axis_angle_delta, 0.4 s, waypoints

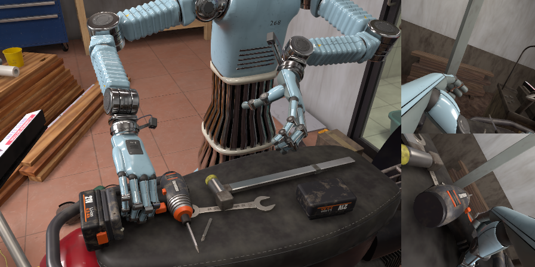R 557 -534 23, 7 -33 -94, 98 17 1, 52, tips 17 53 128, 24 121 127, 6 121 127, -11 121 122, -27 124 106. L 563 -242 183, -7 -86 -50, -100 6 4, 108, tips 16 -11 120, 25 -170 118, 7 -170 118, -11 -171 113, -28 -167 90. Camera 1140 -593 598, -78 29 -55, 35 94 0

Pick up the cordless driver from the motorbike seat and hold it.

right position: 0.0 0.1 0.0; rotation: -0.26 0.06 0.96 0.2; gripper: 3.6; thumb: 0.0 1.4 0.0; index: 0.0 -0.8 0.0; middle: 0.0 -0.3 0.0; ring: 0.0 -0.3 0.0; little: 0.0 -0.3 0.0
left position: 0.1 0.1 0.0; thumb: 0.0 0.1 -0.1; index: 0.0 0.0 0.0; middle: 0.0 0.0 0.0; ring: 0.0 0.1 0.0; little: 0.0 0.0 0.1
